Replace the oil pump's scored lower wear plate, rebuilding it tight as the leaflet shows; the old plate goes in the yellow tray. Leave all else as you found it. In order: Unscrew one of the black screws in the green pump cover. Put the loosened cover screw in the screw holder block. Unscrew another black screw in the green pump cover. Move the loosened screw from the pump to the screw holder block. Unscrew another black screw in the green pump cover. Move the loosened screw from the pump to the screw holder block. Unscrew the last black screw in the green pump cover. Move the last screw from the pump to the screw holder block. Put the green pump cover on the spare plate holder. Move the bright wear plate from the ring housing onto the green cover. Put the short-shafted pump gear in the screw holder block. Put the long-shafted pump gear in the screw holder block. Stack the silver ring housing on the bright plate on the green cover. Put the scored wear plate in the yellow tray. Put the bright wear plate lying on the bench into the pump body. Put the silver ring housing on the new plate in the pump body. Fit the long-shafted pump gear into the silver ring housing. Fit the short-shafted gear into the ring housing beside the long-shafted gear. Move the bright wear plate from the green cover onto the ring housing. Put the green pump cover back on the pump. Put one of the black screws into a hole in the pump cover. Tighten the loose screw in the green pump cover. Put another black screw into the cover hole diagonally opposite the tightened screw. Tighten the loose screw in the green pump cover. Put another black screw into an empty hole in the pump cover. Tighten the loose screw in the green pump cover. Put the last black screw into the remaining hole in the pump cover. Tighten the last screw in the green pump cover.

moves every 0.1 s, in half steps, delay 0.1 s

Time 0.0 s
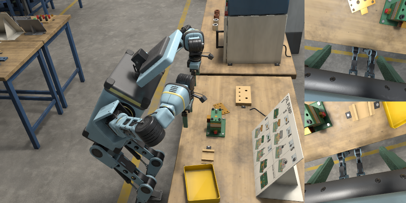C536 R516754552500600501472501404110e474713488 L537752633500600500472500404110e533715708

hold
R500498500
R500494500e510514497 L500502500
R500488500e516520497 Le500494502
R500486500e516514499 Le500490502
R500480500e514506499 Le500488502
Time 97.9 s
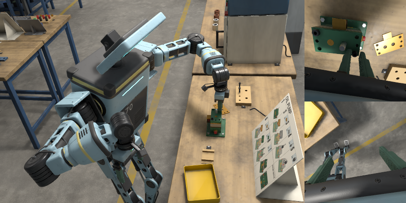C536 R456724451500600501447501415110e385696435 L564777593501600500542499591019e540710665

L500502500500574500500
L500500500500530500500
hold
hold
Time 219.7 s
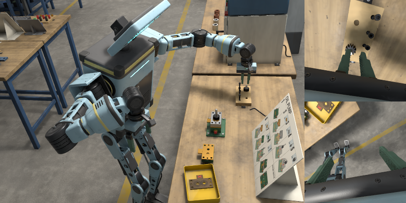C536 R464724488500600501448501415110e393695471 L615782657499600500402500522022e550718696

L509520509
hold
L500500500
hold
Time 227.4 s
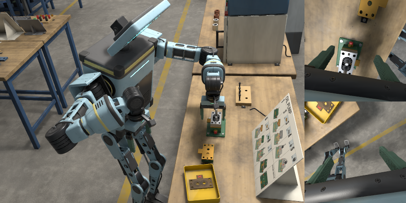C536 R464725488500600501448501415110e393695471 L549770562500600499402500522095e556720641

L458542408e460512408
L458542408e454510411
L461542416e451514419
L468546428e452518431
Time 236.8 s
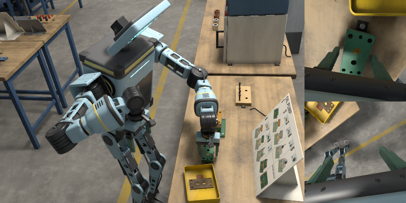C536 R464724488500600501448501415110e393695471 L538798532500600500402500522073e536732607

hold
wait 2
L500500500500500500460
L500500500500500500460
L500500500500500500460
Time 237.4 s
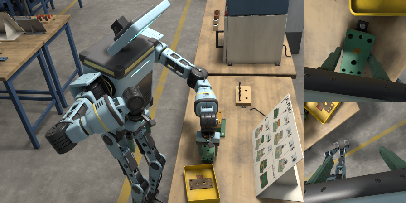C536 R464724488500600501448501415110e393695471 L538798531500600500402500522058e536732608

L500500500500500500490
L500500500500500500490
L500500500500500500490
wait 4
L500480500
L502460502
L507436512
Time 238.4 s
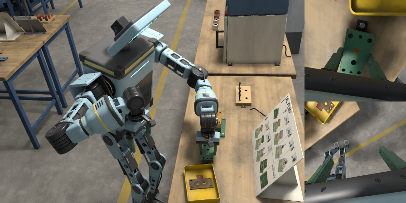C536 R464724488500600501448501415110e393695471 L539795532500600500402500522056e537730608

L510428531
L520430557e549468555
L529442576e555474573
L533448586e551478581
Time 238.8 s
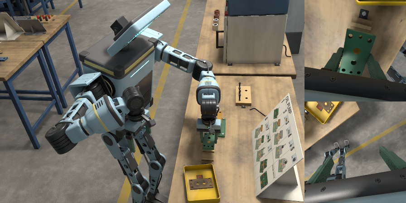C536 R464724488501600501448501415110e393695471 L542782540500600499402500522056e543726615

L531450588e545480583
L533448586e539478582
L531452588e533480582
L534456590e527480586
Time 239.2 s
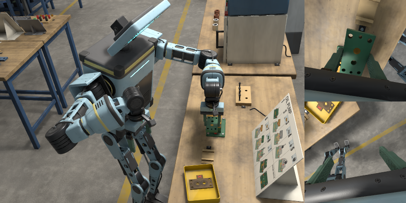C536 R464725488500600501448501415110e393695471 L549771562500600499402500522056e555720638

L536462590e521482587
L533480586e513490581
L527496575e507498574
L519512551e501504550
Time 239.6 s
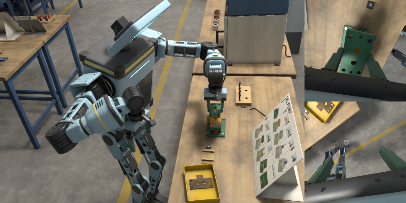C536 R464724488500600501448501415110e393695471 L555766578500600499402500522056e558718653

L510522527e500508526
L505516510
L500502502502500500500
L500496500
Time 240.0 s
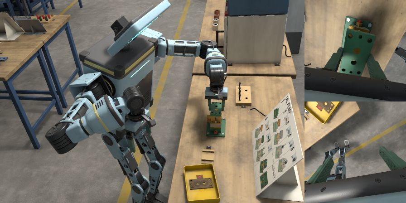C536 R464724488500600501448501415110e393695471 L557770584500600500402500522056e558720660

hold
hold
L500500498
L498506498500498500500
L498518500
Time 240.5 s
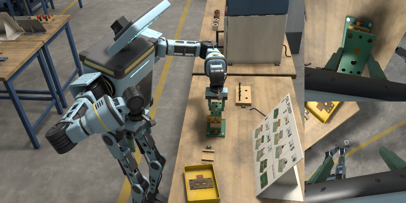C536 R464724488500600501448501415110e393695471 L557771583500600500402500521056e558720660

L500526500
L500532500
L500532500
L500530500
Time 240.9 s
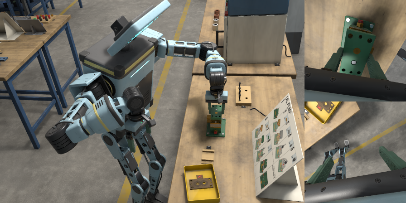C536 R464724488500600501448501415110e393695471 L557776583500600500402500521056e557723660

L500522500
L500512500
hold
hold
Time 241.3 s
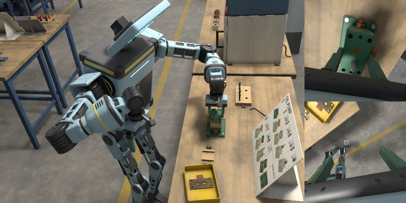C536 R464724488500600501448501415110e393695471 L557782584500600500402500521056e557725660

L500502500500500500513
L500498500
L500480500
L500460500
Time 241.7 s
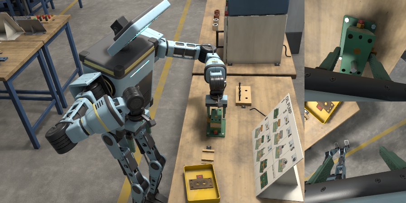C536 R464725488500600501448501415110e393695471 L557782583500600500402500521069e557725660

L500448500
L502446506
L524452529500492500500e506470530
L548464557500480500500
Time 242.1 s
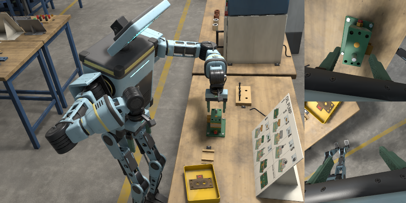C536 R464724488500600501448501415110e393695471 L558771584500600500402500521069e558721660

L563484574500470500500
L569504578500462500500
L569518580500460502500
L569522580500458500500
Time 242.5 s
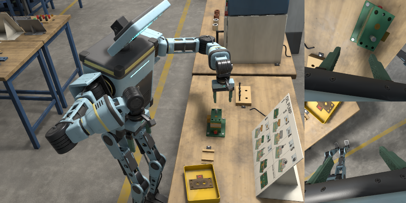C536 R464724488500600501448501415110e393695471 L570767599500600500400500500069e557718674

L569526578500458500500
L569526578500458500500e485496549
L567528580500458500500
L567526578500460498500
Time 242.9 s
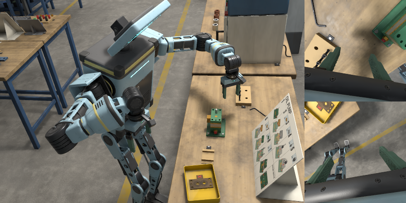C536 R464724488500600501448501415110e393695471 L587774619500600500407499464069e553718689

L562530570500466500500
L554530561500472500500
L537534542500484498500
L519532523500494498500
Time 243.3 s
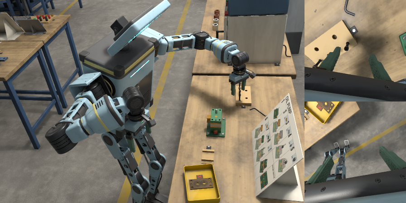C536 R464724488500600501448501415110e393695471 L598779632499600500417499444069e551719693

L506520508
hold
hold
hold
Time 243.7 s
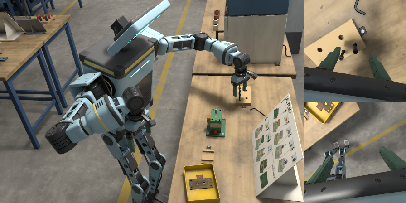C536 R464724488500600501448501415110e393695471 L600784635500600500418500442069e550721693

L502512500500500498460
L502522500498500496460
L500518500498500496461
hold
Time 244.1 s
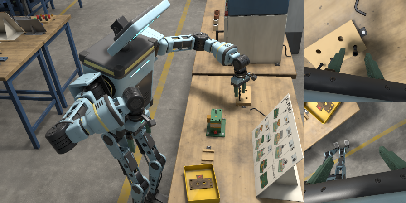C536 R464724488500600501448501415110e393695471 L601787635502600499418501442033e550722694

L500500500
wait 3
L500500500500500500477
hold
hold
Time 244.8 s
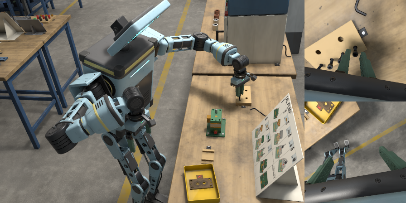C536 R464724488500600501448501415110e393695471 L601787635503600498418501442023e550722694

hold
hold
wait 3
L500480500
L498458498
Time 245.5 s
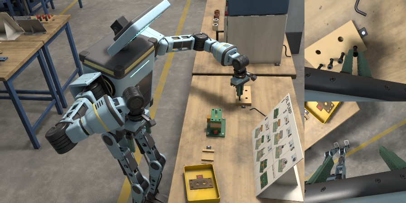C536 R464724488500600501448501415110e393695471 L601787635502600499418501442012e550722694

L487442485500494500500
L474438470500484500500e506476496
L459444450500462502500e509480485
L446454435500440504500e513490475
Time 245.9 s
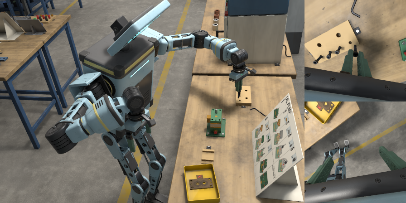C536 R464724488500600501448501415110e393695471 L595773629503600498428501431012e551717693

L437462428500428504500
L437462426500424502500
L439460426498424502500
L437462428498422504500
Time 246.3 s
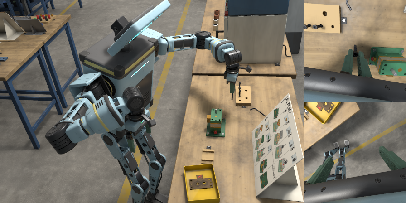C536 R464724488500600501448501415110e393695471 L584765614502600499469500405012e554717687

L437462428500422504500
L439462426500422502500e514490437
L439464426500422502500e512488433
L437466428500422502500e510490429
